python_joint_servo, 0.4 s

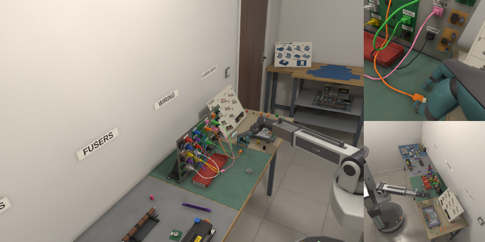R joints 36 87 133 38 -64 -29, 667 -290 887, 7 39 -92, 99 -16 0, 11, tips 15 26 122, 15 69 123, 7 36 87, -8 31 78, -19 33 71. Torso joints 601. Base. Camera 397 1299 1964, 35 -81 -47, -93 -37 -6
arm.servo_j([0.635, 1.512, 0.133, 0.663, -1.119, -0.510])
arm.gripper.move(0.011)
arm.move_thumb(0.015, 0.026, 0.122)
arm.move_index(0.015, 0.069, 0.123)
arm.move_middle(0.007, 0.036, 0.087)
arm.move_ring(-0.008, 0.031, 0.078)
arm.move_little(-0.019, 0.033, 0.071)
torso.move(0.601)
base.move(0.000, 0.000, 0.000)

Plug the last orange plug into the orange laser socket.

arm.servo_j([0.623, 1.476, 0.132, 0.649, -1.077, -0.527])
arm.gripper.move(0.012)
arm.move_ring(-0.009, 0.031, 0.078)
arm.move_little(-0.018, 0.033, 0.071)
